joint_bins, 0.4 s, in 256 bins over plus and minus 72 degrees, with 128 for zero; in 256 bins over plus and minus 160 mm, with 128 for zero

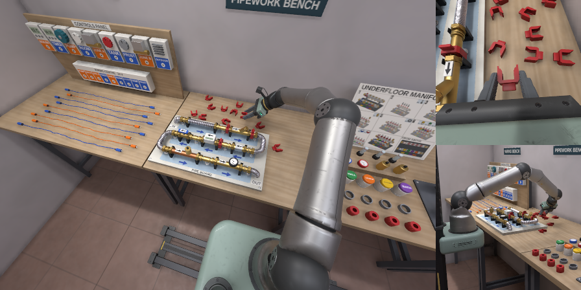R joints 10 62 27 67 26 53 78, 698 204 71, 1 70 -72, 100 -2 0, 39. Torso joints 525. Base. Camera 4 169 708, 57 16 -81, 27 -96 0

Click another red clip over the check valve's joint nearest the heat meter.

92 94 97 152 97 129 172 66 127 128 128 128
